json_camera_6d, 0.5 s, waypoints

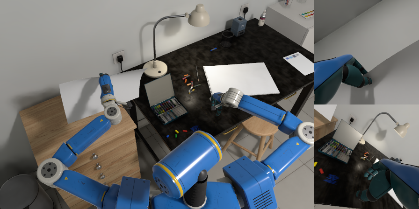R 304 24 1391, 2 66 75, -17 -74 65, 47, tips 15 16 125, 21 77 125, 4 78 125. L -247 -129 1260, -29 -41 87, 18 87 47, 0, tips 12 -42 124, 17 -52 126, 6 -45 63. Base. Camera 1252, -2 -66 -75
{"right": {"position": [0.304, 0.024, 1.391], "rotation": [-0.985, 0.143, -0.100, -0.174, -0.739, 0.651], "gripper": 0.047, "thumb": [0.015, 0.016, 0.125], "index": [0.021, 0.077, 0.125], "middle": [0.004, 0.078, 0.125]}, "left": {"position": [-0.247, -0.129, 1.260], "rotation": [0.940, -0.290, 0.179, 0.178, 0.867, 0.465], "gripper": 0.000, "thumb": [0.012, -0.042, 0.124], "index": [0.017, -0.052, 0.126], "middle": [0.006, -0.045, 0.063]}, "base": [0.000, 0.000, 0.000]}

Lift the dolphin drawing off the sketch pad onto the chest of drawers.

{"right": {"position": [0.304, 0.023, 1.390], "rotation": [-0.985, 0.143, -0.100, -0.173, -0.739, 0.651], "gripper": 0.047, "thumb": [0.015, 0.016, 0.124], "index": [0.021, 0.077, 0.125], "middle": [0.004, 0.078, 0.126]}, "left": {"position": [-0.432, -0.153, 1.344], "rotation": [0.859, -0.460, 0.224, 0.172, 0.672, 0.721], "gripper": 0.000, "thumb": [0.017, -0.063, 0.116], "index": [0.021, -0.031, 0.116], "middle": [0.006, -0.045, 0.063]}, "base": [0.000, 0.000, 0.000]}
